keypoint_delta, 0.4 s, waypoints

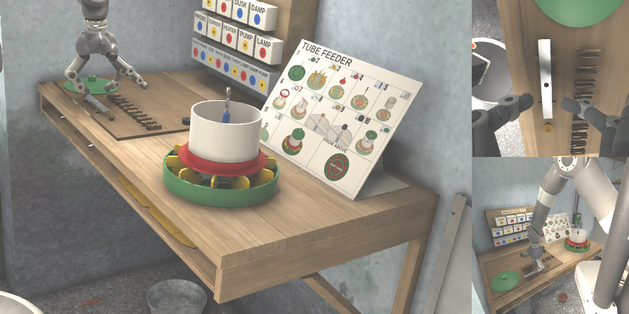R -339 532 1622, 5 100 2, 88 -5 48, 41, tips 0 -38 163, 30 125 157, 0 26 160, -30 124 157. Camera 1433, 4 40 92, 100 -10 0

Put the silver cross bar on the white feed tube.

R492505507513500504485501498t500511495i500500500m500497500r500500500
